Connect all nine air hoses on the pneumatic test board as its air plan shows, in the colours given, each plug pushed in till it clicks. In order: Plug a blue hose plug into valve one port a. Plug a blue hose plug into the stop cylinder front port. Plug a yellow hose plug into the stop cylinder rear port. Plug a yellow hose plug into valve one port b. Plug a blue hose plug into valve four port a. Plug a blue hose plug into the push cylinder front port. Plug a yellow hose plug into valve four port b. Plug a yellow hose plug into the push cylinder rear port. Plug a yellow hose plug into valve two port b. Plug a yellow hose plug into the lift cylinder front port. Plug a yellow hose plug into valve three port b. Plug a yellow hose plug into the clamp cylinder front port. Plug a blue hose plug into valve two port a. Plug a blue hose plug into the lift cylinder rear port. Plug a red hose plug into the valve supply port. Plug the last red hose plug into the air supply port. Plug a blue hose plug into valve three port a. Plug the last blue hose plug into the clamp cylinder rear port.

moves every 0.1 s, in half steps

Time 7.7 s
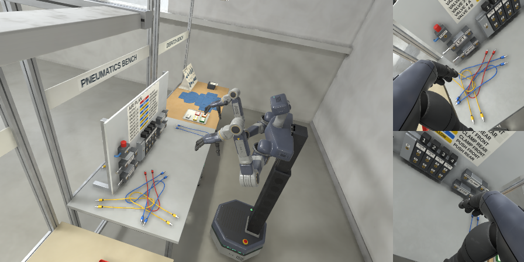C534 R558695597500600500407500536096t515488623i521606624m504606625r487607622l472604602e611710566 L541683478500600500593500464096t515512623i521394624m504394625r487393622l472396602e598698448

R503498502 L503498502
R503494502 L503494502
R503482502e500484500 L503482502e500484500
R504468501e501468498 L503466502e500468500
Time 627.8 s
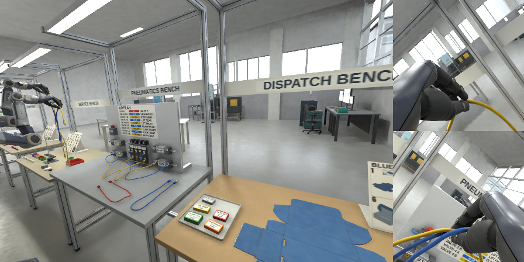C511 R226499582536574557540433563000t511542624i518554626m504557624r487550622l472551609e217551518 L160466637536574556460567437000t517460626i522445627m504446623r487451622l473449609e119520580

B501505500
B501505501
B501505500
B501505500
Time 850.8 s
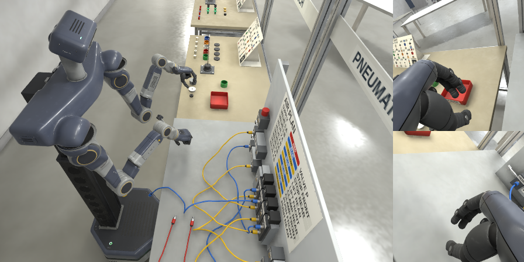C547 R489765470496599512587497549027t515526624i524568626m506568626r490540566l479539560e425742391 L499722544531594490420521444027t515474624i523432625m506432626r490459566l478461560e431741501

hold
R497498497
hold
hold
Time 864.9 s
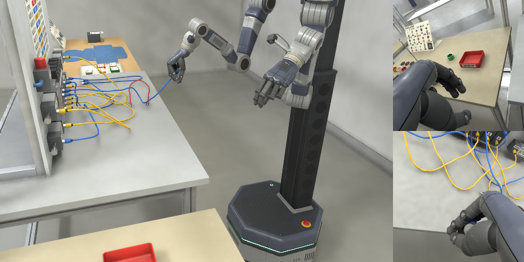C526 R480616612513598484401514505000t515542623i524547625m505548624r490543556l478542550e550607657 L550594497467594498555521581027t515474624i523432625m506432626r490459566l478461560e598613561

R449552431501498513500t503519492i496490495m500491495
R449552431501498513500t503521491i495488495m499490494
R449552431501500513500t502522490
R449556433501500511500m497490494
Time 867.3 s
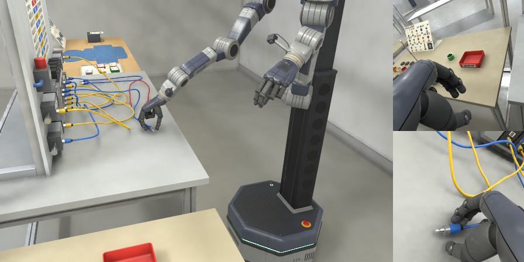C526 R453655577500599488400500503039t515520625i524574626m507575626r490540564l478540556e534587639 L550594497467594498555521581027t515474624i523432625m506432626r490459566l478461560e598613561

Rt500494500l500500502
hold
Rl500500502
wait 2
Rl501500501
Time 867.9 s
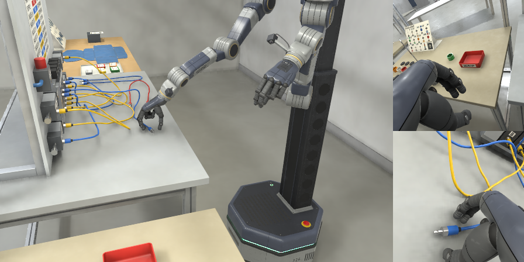C526 R453655577500599488400500503050t515514625i524580625m506580625r490540566l478540559e534587639 L550594497467594498555521581027t515474624i523432625m506432626r490459566l478461560e598613561

hold
hold
R502470504500492500500t500505500i500495500m500495500
R500444504500484500500
R496450511500476500500t500501500i500499500m500499500
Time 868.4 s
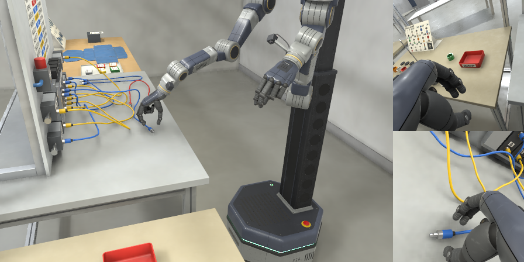C526 R453648578501599488400500495043t515518625i524575625m506575625r490540566l479539559e535589641 L550594497467594498555521581027t515474624i523432625m506432626r490459566l478461560e598613561

R493470514500468500500t500507499i500497500m500497499
R490482516499464503500t500501500i500501500m500499500
R487486515499464503500t500508499i500496500m500495499r500500499l500500499
R487488515498464501500t500499500i500499500m500500501r500500501l500499500
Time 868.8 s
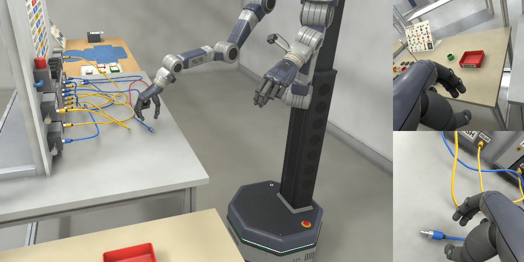C526 R451645580503599488405499469036t515522624i524574625m506573625r490540565l479539559e535593645 L550594497467594498555521581027t515474624i523432625m506432626r490459566l478461560e598613561

R487488515498464501500i500499500m500501500
R488488517499464503500r500500501l500500501
R490488516499466503500
R494492511498480501500t500499500
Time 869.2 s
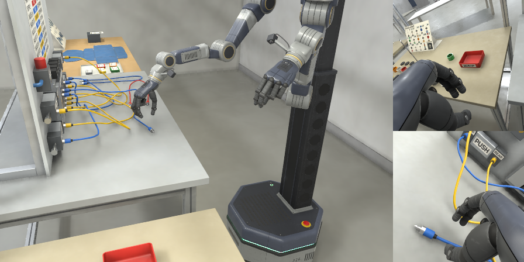C526 R448642583505599489415498448039t515520624i524574625m506575625r490540566l479539560e531592649 L550594497467594498555521581027t515474624i523432625m506432626r490459566l478461560e598613561

hold
hold
hold
hold
R515520480501496502500t500504500i500496500m500496500
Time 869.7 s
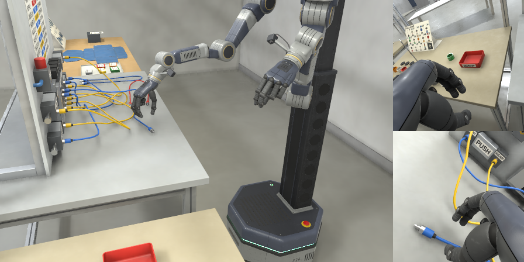C526 R448642583505599488416498446040t515519624i524574625m506575625r490540566l479539560e531591649 L550594497467594498555521581027t515474624i523432625m506432626r490459566l478461560e598613561

R528542461501492502500t500505500m500495500
R525548464500492500500i500496500
R515544480t500501500i500499500m500499500
R506536495t500506499i500497499m500497499r500500499l500500499
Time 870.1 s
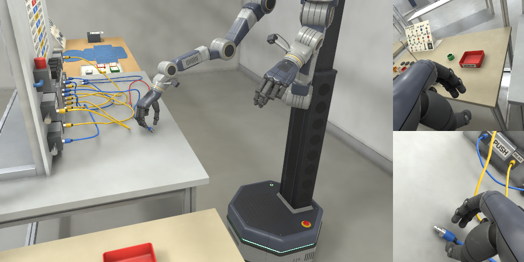C526 R452652576505599489419498442031t515524624i524570625m506570625r490540566l479539560e531589645 L550594497467594498555521581027t515474624i523432625m506432626r490459566l478461560e598613561

R503526501t500502500i500498500m500498500l501500500
R501510502t500507499i500497500m500496499l500500499
Rt500499501i500500501m500499501l500500501
R503500503t500505499i500498500m500498500l500500499
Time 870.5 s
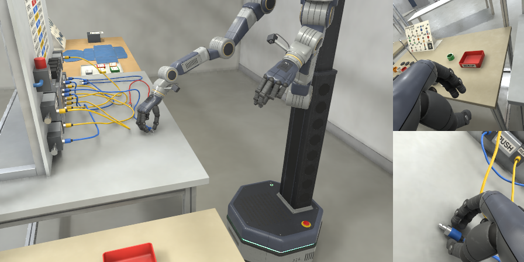C526 R452656576505599489419498442024t515528624i524567625m506567624r490540566l479539559e530587645 L550594497467594498555521581027t515474624i523432625m506432626r490459566l478461560e598613561

Rt501510498i499495499m500495499r500500497l500500497
Rt501512497i499494498m500494498l501500497
Rt501510497i499494498m500494498r500500497
Rt501510497i500494499m500495499r500500497l501501498
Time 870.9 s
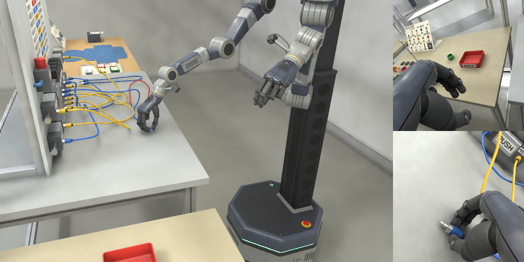C526 R452656576505599489419498442011t516536622i523563624m506562623r490540563l479539557e530587645 L550594497467594498555521581027t515474624i523432625m506432626r490459566l478461560e598613561

Rt501510497i500494499l500500498
Rt501511496i499493498m499494498r500500497l500500498
Rt501513496i499492498m499493498r500500497l500500498
Rl500501498
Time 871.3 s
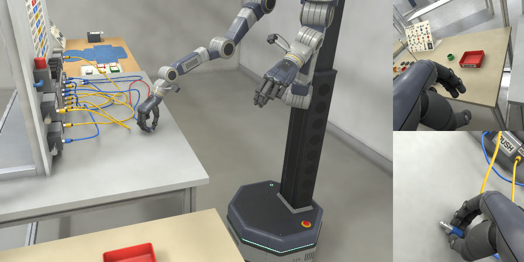C526 R452656576505599489419498442010t516537622i523562624m506562624r491540560l479540554e530587645 L550594497467594498555521581027t515474624i523432625m506432626r490459566l478461560e598613561

Rt501514495r499501497l500501498
Rt501515494i499491497m500492497l500501498
R504498505t501516494
R509490505500504500500t502517494i499490497r500501499l500501499
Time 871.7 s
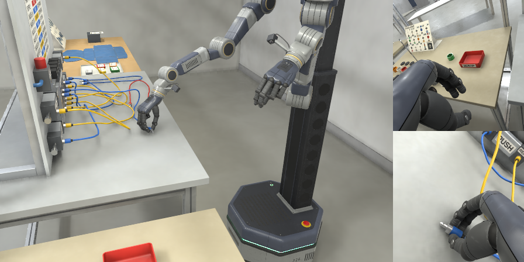C526 R452656576505599489419498442010t516537623i523562625m506561624r490541557l478541552e530588645 L550594497467594498555521581027t515474624i523432625m506432626r490459566l478461560e598613561

R515478509500508500500m500491497r500502499
R519466513500512500500t502518493
R522460519500514500500t502520492i498489497m499490496
R513454518500510500500i498489496m499489495
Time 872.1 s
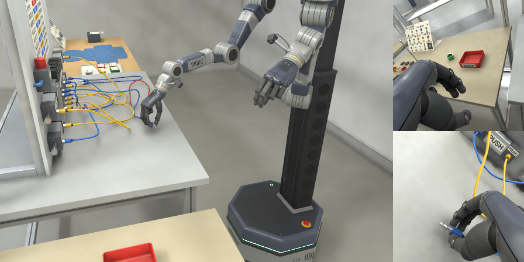C526 R456650578504599488414498449009t516537623i524561625m507561625r490543556l478542551e536595648 L550594497467594498555521581027t515474624i523432625m506432626r490459566l478461560e598613561

R501452517t502521491i498488496
R496468511
R498490505
hold
